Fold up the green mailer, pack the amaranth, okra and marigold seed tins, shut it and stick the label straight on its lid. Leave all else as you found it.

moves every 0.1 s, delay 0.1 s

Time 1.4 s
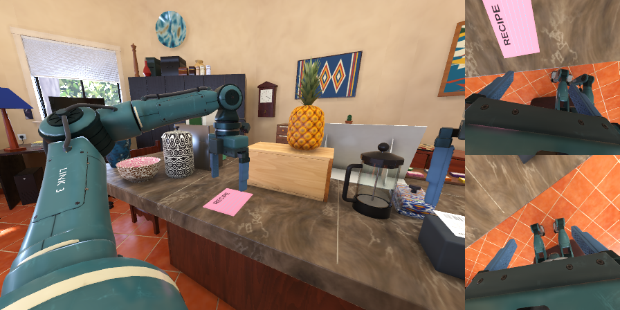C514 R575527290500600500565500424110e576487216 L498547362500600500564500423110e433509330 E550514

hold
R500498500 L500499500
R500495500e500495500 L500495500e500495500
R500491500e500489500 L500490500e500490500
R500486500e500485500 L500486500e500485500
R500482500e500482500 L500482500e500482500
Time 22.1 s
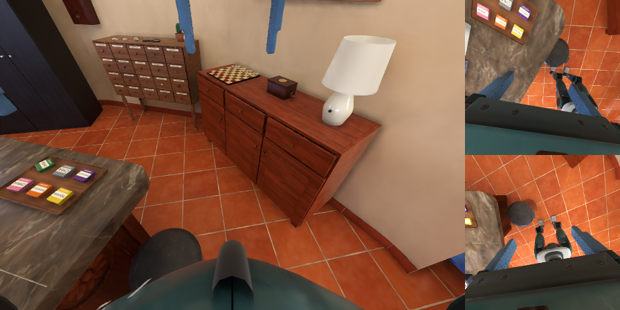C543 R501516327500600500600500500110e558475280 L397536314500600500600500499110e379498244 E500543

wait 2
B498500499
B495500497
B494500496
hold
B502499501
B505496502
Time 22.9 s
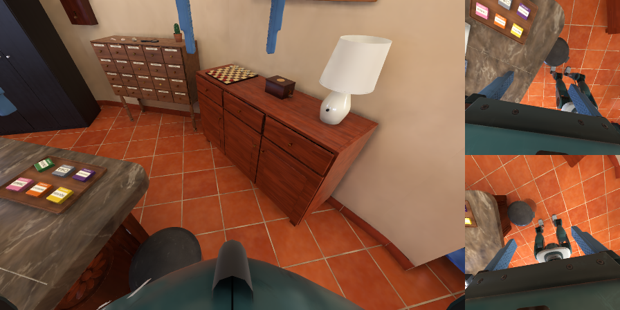C543 R501516327500600500600500500110e558476280 L397536315500600500600500499110e379498244 E500543

B506492502
B507486503
B510481504
B512476505
B514473505
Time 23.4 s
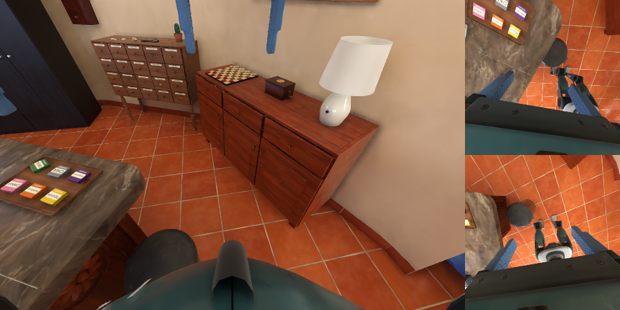C543 R501516327500600500600500500110e560476281 L397536315500600500600500499110e380498245 E500543

B516470506
B518467507
B519465507
B519465507
B518466507
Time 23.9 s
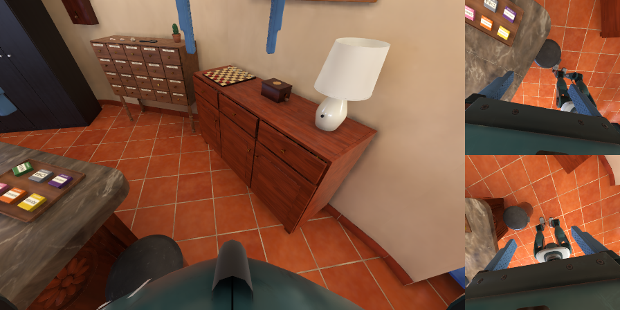C543 R501516327500600500600500500110e558476280 L397536314500600500600500499110e379498244 E500543

B518466506
B517467506
B516470506
B514474505
B513477504
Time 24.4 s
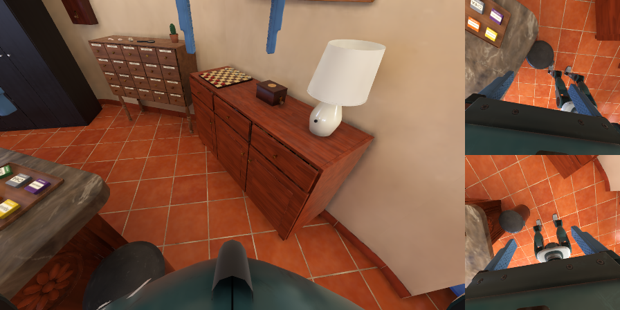C543 R501516327500600500600500500110e559475281 L397536314500600500600500499110e380498244 E500543

B510482504
B507487503
B504492502
B502496501
B504498503
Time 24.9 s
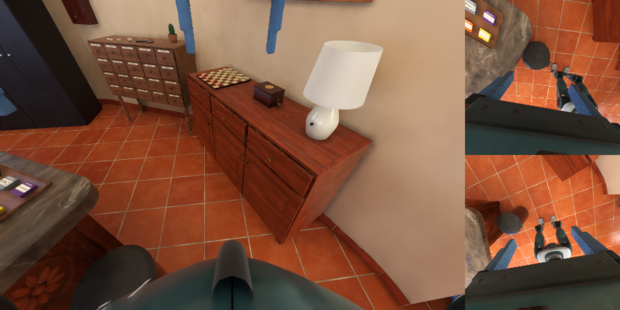C543 R501516327500600500600500500110e558476280 L397536314500600500600500499110e379498244 E500543

B510497509
B519495516
B527493522
B533491528
B540489535
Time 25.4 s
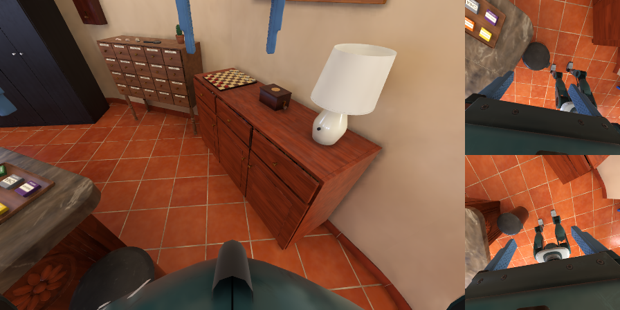C543 R501516327500600500600500500110e558476283 L397536314500600500600500499110e379498244 E500543

B546487540
B551486544
B556486548
B560485551
B562484553
